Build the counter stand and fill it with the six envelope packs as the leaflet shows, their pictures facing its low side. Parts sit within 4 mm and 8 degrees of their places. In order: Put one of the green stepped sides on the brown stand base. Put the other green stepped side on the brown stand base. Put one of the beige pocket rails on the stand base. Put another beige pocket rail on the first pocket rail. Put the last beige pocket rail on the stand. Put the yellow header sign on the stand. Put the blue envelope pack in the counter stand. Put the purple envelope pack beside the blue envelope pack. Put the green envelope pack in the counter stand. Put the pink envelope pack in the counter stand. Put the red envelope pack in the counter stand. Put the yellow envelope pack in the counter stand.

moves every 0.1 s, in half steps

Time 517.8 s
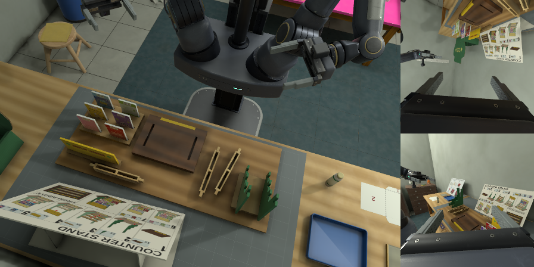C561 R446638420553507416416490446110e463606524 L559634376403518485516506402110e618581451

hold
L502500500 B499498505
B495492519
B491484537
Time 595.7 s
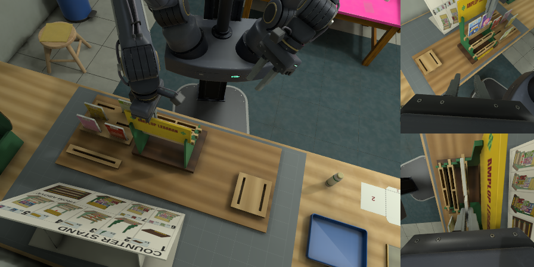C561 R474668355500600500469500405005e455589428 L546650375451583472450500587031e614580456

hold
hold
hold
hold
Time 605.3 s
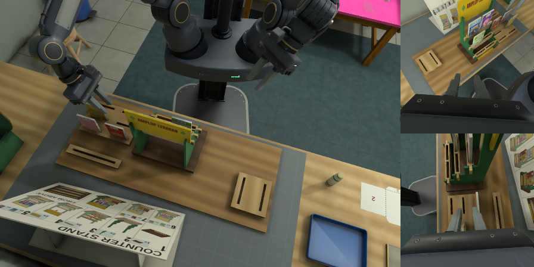C561 R434680371544589486470500405024e437593444 L546650375451583472450500587031e614580456

R407526497500500498500
R418522497
R434518500498500498500
R455514501
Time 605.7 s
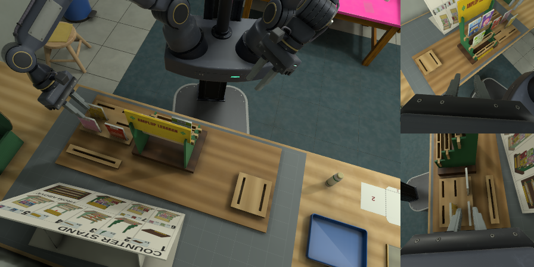C561 R417685371546588486470500405024e429601439 L546650374451583472450500587031e614580456

R475508505
R493500504500500500500
R500498502
hold
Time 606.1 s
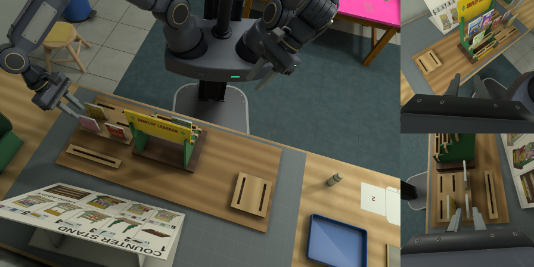C561 R413686371546587485470500405024e428603438 L546650375452583472450500587031e614580456

hold
hold
hold
R504498501
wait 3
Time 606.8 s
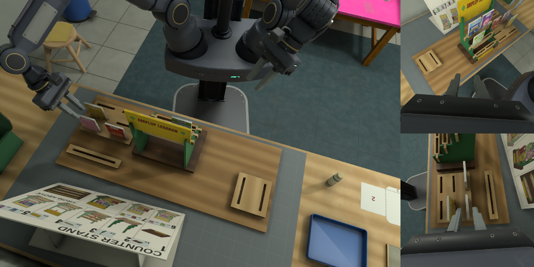C561 R414686371546587486470500405024e428602438 L546650375452583472450500587031e614580456

R506508499
R512520498
R518528496
R518530498
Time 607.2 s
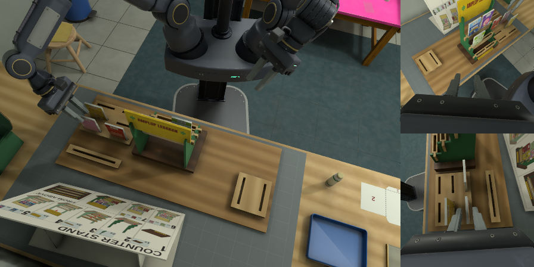C561 R416690370546587486470500405024e427603437 L546650374452583472450500587031e614580456

R514524497
R510516500
R506506501
hold
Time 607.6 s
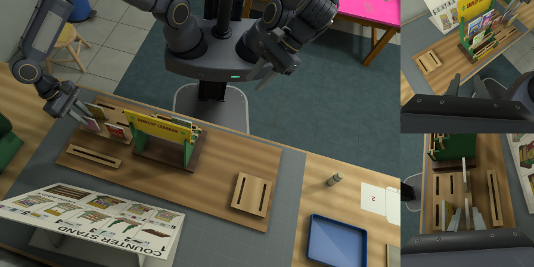C561 R418694370546587486470500405024e427604436 L546650375452583472450500587031e614580456

R502498502
R502498502500502500476
R502500502
hold
hold
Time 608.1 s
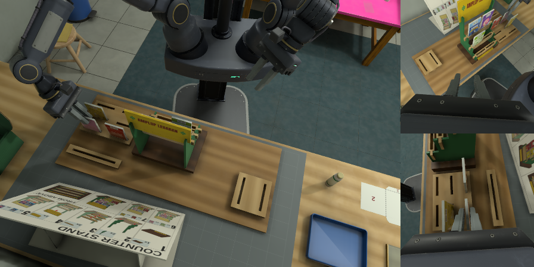C561 R418695369546587485469500405006e427604436 L546650375452583472450500587031e614580456

hold
hold
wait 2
R502476502
R504450501
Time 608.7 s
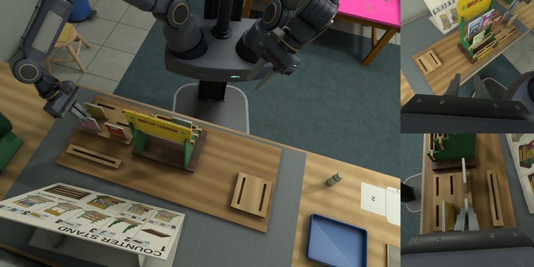C561 R418694370546587485469500405005e428604436 L546650374452583472450500587031e614580456

R513422505
R529410510
R555412511
R578424512
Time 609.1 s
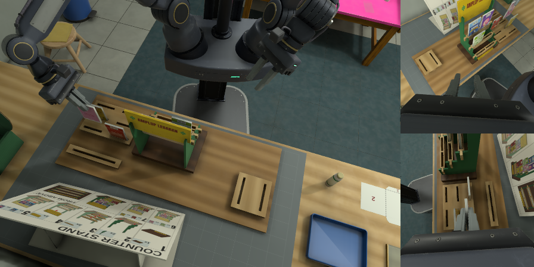C561 R422678371546588485469500405005e434595442 L546650375452583472450500587031e614580456

R598442508
R607462504
R614478498
R611490493e518486517
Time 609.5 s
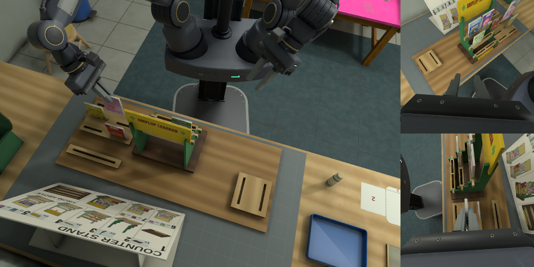C561 R446667371546588485469500405005e443587449 L546650375452583472450500587031e614580456

R614496488
R610500487
R599502483
R583504478
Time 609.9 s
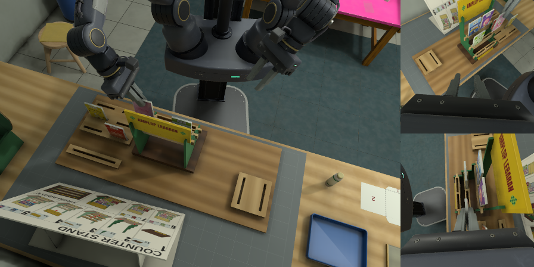C561 R467667369546588485469500405005e446586449 L546650374452583472450500587031e614580456

R563506479
R540508485
R519506494
hold
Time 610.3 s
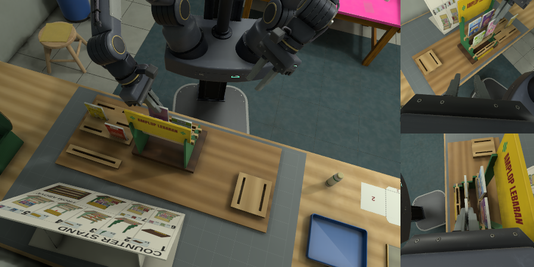C561 R479669364546588485469500405005e446586445 L546650374451583472450500587031e614580456

R500498502
hold
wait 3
R498500502
hold
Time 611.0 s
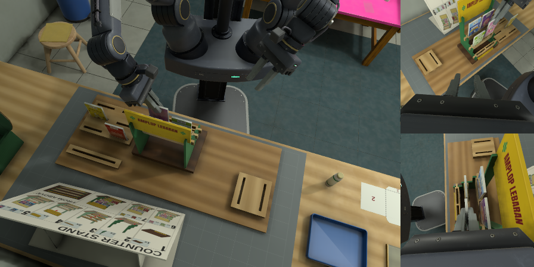C561 R479669364546587485469500405005e446586445 L546650375451583472450500587031e614580456

hold
hold
R500504502
R498510502
R498516502
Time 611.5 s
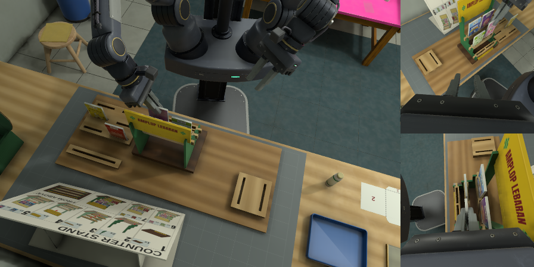C561 R478671364546587485469500405005e446587444 L546650375451583472450500587031e614580456

R500518502
R500522502
R500524502
R500524502
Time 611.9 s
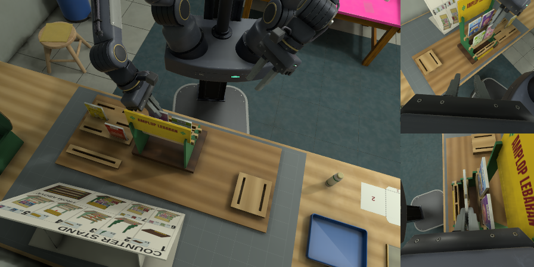C561 R478676364546587485469500405005e445588442 L546650375451583472450500587031e614580456

R500520502
R500510502
hold
hold
R502502502500500500514
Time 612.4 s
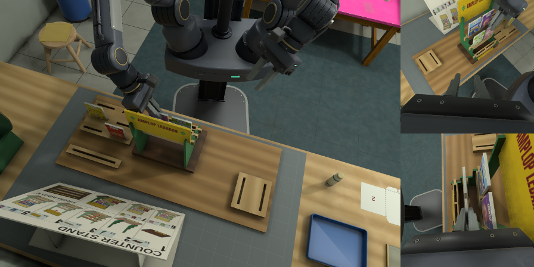C561 R478678364546587485469500405005e445588441 L546650375451583472450500587031e614580456

hold
hold
hold
R501498504
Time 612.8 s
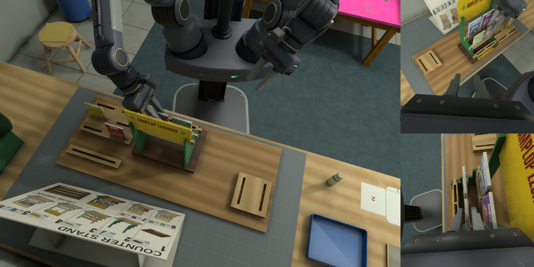C561 R479678364546587485469500405019e445589441 L546650374451583472450500587031e614581456

hold
R497488503
R491470504
R477456509
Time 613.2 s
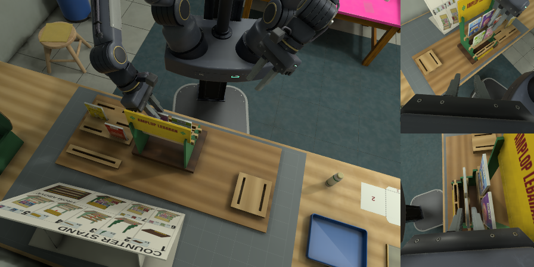C561 R478677364546587485469500405019e445588443 L546650374451583472450500587031e614580456

R460450515
R441460519
R423480524
R414504520500500500505
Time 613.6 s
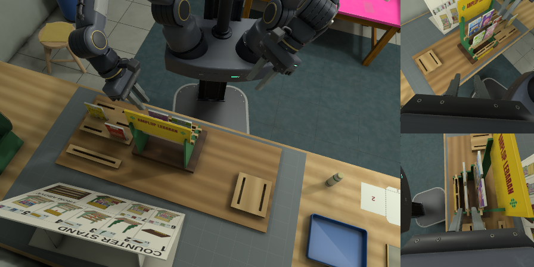C561 R465668368546587485469500405019e446586449 L546650375451583472450500587031e614580456

R414526508
R414542492
R423550475
R433552471e458542456
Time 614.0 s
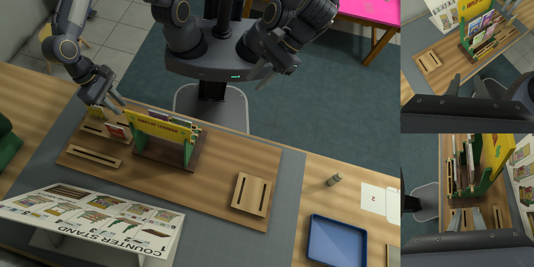C561 R447676367546587485469500405024e440591443 L546650374451583472450500587031e614580456

R444550477
R458542486
R474530495
R488518501
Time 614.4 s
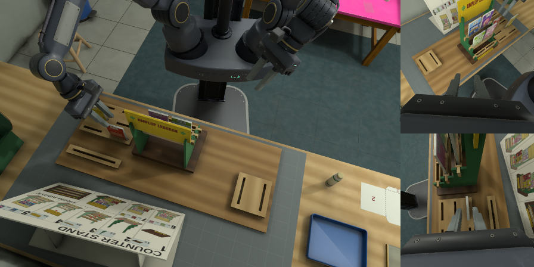C561 R438685363546587485469500405024e434597437 L546650374452583472450500587031e614580456

R497508503
hold
hold
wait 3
R502496502
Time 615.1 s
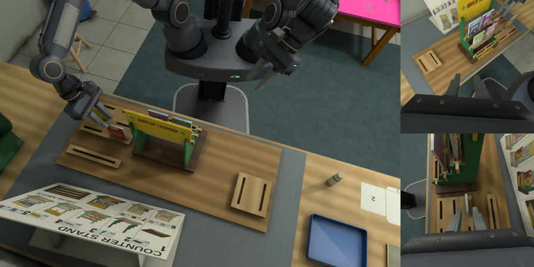C561 R437686363546587485469500405024e433598437 L546650375452583472450500587031e614580456

hold
R502498502
hold
hold
R506508501
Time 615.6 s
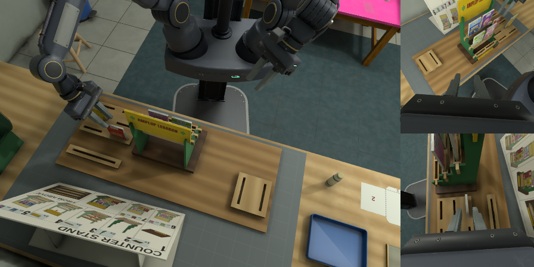C561 R437686363546587485469500405024e433598437 L546650375452583472450500587031e614580456

R512520498500498500500
R518530496
R518530496
R514524499
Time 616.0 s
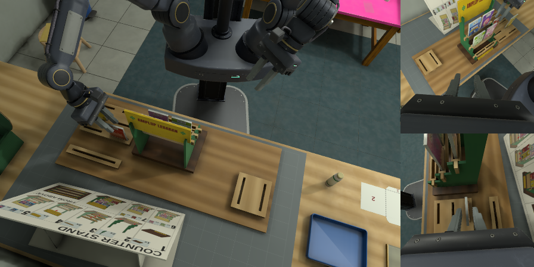C561 R441693362546587486470500405024e433600435 L546650374452583472450500587031e614580456

R510516500
R506506499
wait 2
R500498502500500500476
hold
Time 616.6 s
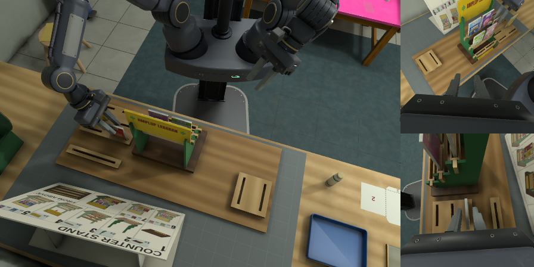C561 R441694362546587486470500405024e432600434 L546650375452583472450500587031e614580456

R502500502
hold
hold
hold
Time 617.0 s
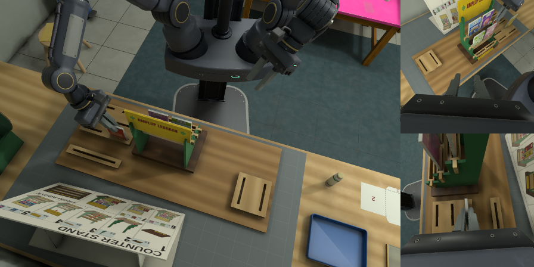C561 R442695362546587486470500405005e432600433 L546650375452583472450500587031e614580456

hold
R500498502
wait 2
R500478502
R503456503
R508432507
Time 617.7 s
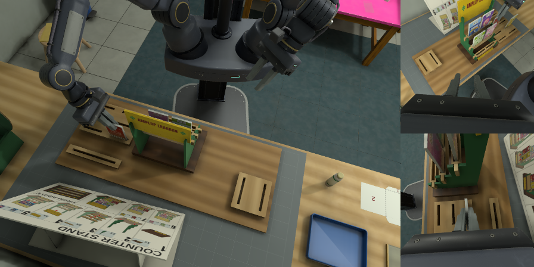C561 R441692362546587486470500405005e434599435 L546650374452583472450500587031e614580456

R515414513
R529412529
R548418543
R566436549
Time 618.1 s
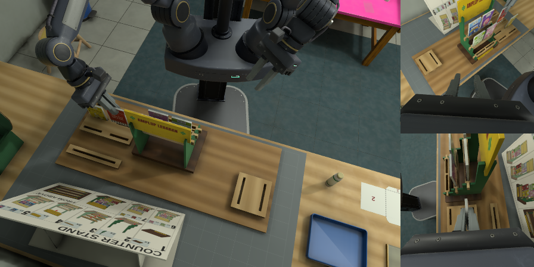C561 R448673367546588485470500405005e441590445 L546650375452583472450500587031e614580456

R578452549
R590474538
R600492528
R600510509
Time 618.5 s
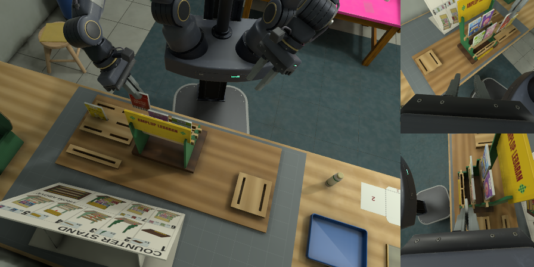C561 R467666375546588485470500405005e448584455 L546650375452583472450500587031e614581456

R599522495
R599530485
R594532480498502500500
R586530480
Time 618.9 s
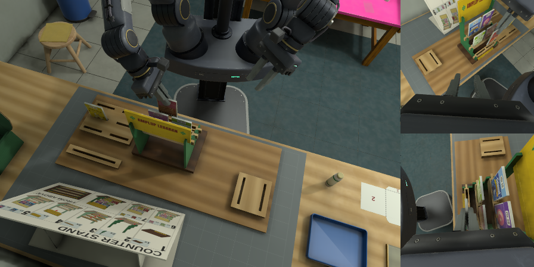C561 R485672373546588486470500405005e449584449 L546650374452583472450500587031e614581456

R572526481e496514454
R552522485
R533516491500500498500
R516506497
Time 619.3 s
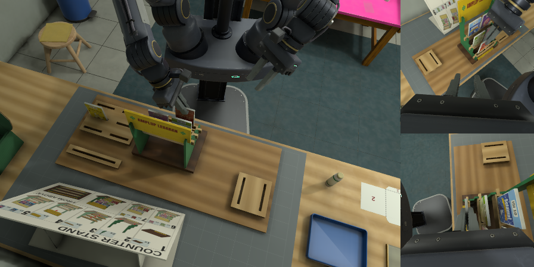C561 R499677369546588485469500405005e448587441 L546650374451583472450500587031e614580456

hold
hold
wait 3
R498500502
hold
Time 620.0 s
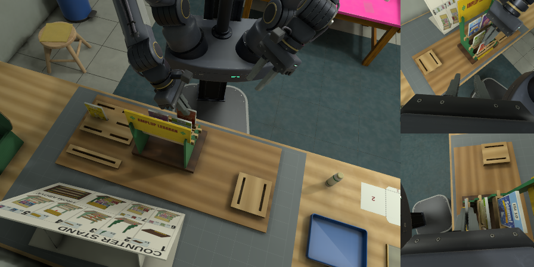C561 R500678368546587485469500405005e448587440 L546650375451583472450500587031e614580456

hold
hold
R500504502
R500508502
R498514502
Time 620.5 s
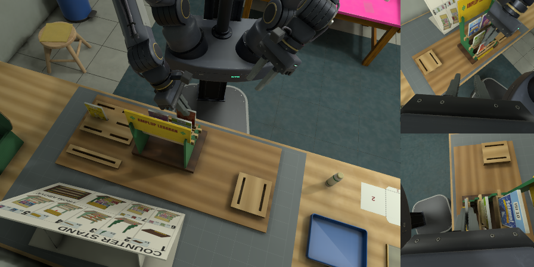C561 R500679368546587485469500405005e448587440 L546650375451583472450500587031e614580456

R498518502
R500522502
R500524502
R500524502
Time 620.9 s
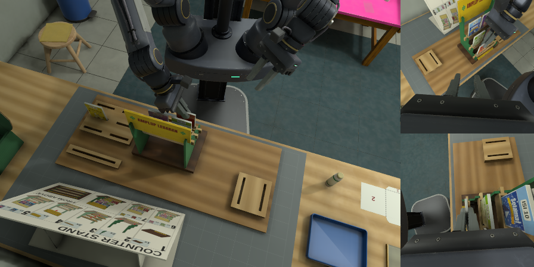C561 R499683369546587485469500405005e448589437 L546650375451583472450500587031e614580456

R500520502
R500512502
hold
hold
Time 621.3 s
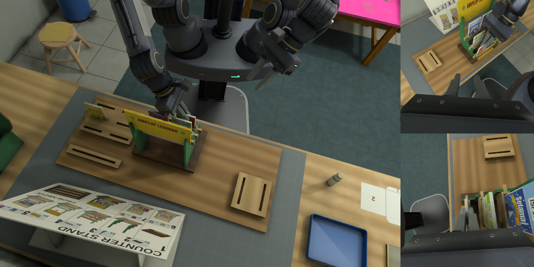C561 R500687369546587485469500405005e447589436 L546650375451583472450500587031e614580456

R500502502500500500514
hold
hold
hold
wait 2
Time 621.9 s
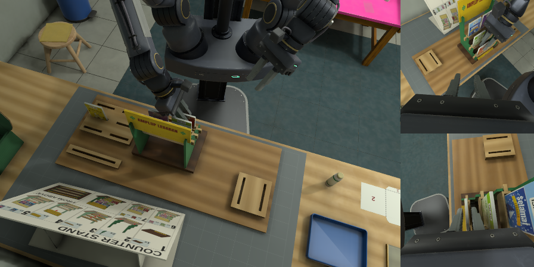C561 R500687368546587485469500405019e447589435 L546650374451583472450500587031e614580456

R497486503
R489468504
R475450509
R461438517
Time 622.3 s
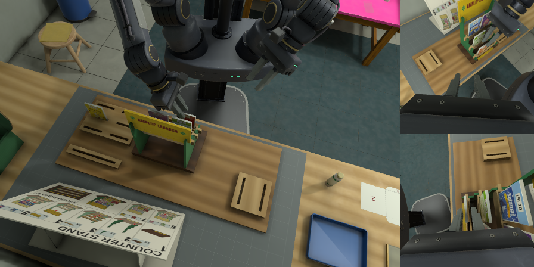C561 R496679370546587485469500405019e448587440 L546650374451583472450500587031e614580456

R441440523
R425458530500500502500
R413482533500500502505
R405500532
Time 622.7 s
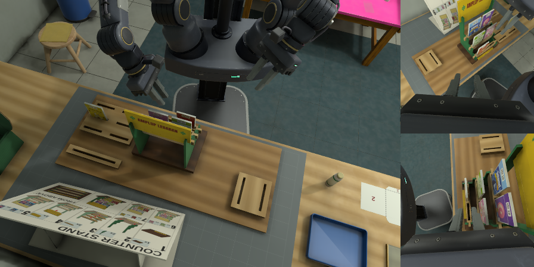C561 R479672376546588485469499405019e448584453 L546650375451583472450500587031e614580456

R403510527
R400516521
R399520515
R398520511
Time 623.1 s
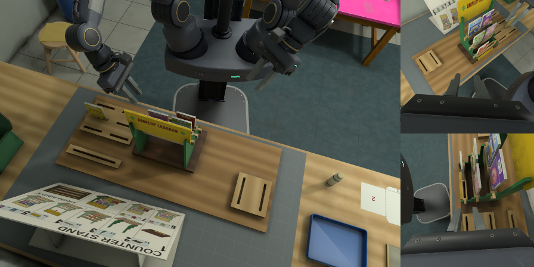C561 R460675379546588485469500405024e446584455 L546650374451583472450500587031e614580456

R397520507500500502500
R401522507
R401522505
R403522504e461530478
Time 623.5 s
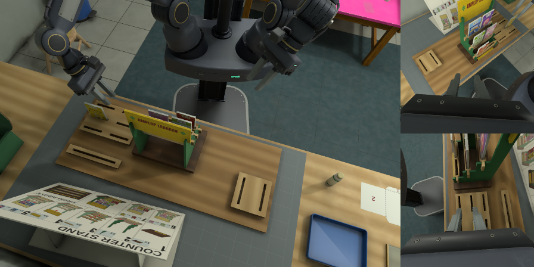C561 R435681380545588485469500405024e441588450 L546650374451583472450500587031e614580456

R408522507e459532480
R420522509
R439518509500500502500
R457514511
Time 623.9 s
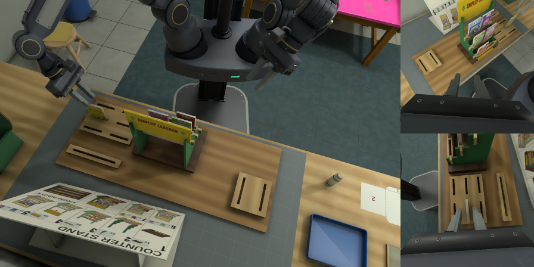C561 R419685382545588485470500405024e433594446 L546650375452583472450500587031e614580456

R477508509
hold
R500500502
hold
hold
